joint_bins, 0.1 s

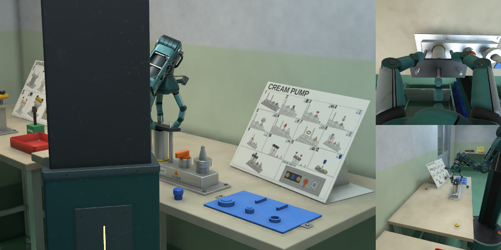R joints 40 16 109 26 -93 147, 429 -229 1010, 0 0 -100, -100 -4 0, 68, tips 0 -42 152, 34 20 152, -39 22 153. Torso joints 802. Base. Camera -1322 74 1397, 95 -21 -22, -21 -98 0

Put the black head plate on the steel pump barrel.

128 128 130 128 126 129 139 128 129 128 128 128 128 127 128 128 128 128 128 128
